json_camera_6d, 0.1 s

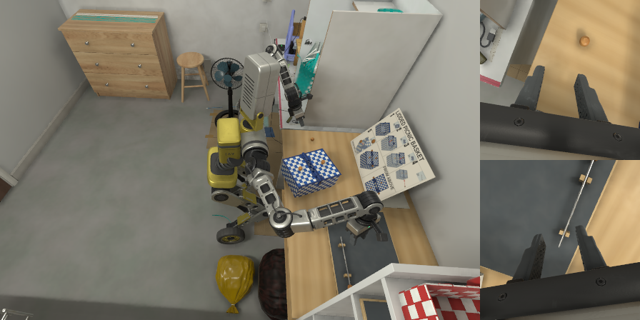R 443 295 928, 12 76 64, -87 39 -30, 41. L 341 -216 1381, 40 52 75, 13 78 -61, 40. Base. Camera 1068, 1 -62 -79
{"right": {"position": [0.443, 0.295, 0.928], "rotation": [0.475, 0.521, -0.709, -0.872, 0.388, -0.299], "gripper": 0.041}, "left": {"position": [0.341, -0.216, 1.381], "rotation": [0.907, -0.342, -0.245, 0.129, 0.781, -0.611], "gripper": 0.040}, "base": [0.000, 0.000, 0.000]}

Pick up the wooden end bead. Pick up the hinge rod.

{"right": {"position": [0.432, 0.365, 0.905], "rotation": [0.265, 0.577, -0.773, -0.962, 0.210, -0.173], "gripper": 0.041}, "left": {"position": [0.361, -0.198, 1.385], "rotation": [0.883, -0.248, -0.399, -0.062, 0.780, -0.623], "gripper": 0.040}, "base": [0.000, 0.000, 0.000]}
